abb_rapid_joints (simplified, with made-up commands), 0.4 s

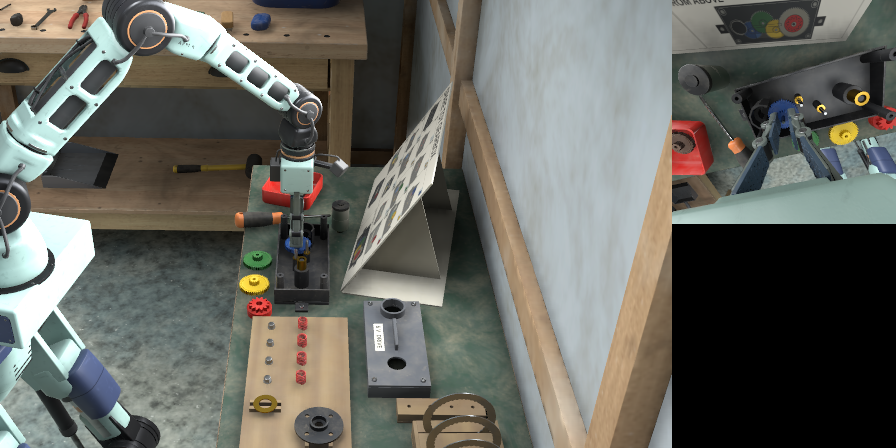R joints -36 40 6 93 -5 48 31, 436 348 51, -1 0 -100, 22 -98 0, 15. Torso joints 367. Base. Camera 799 -1054 1051, -16 81 -56, 98 22 3
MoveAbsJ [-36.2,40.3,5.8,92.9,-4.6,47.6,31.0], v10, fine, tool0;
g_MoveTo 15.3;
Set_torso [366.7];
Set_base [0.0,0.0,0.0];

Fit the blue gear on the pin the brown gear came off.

MoveAbsJ [-36.3,40.4,5.8,92.9,-4.6,47.4,31.1], v10, fine, tool0;
g_MoveTo 0.0;
Set_base [-0.1,0.1,0.0];
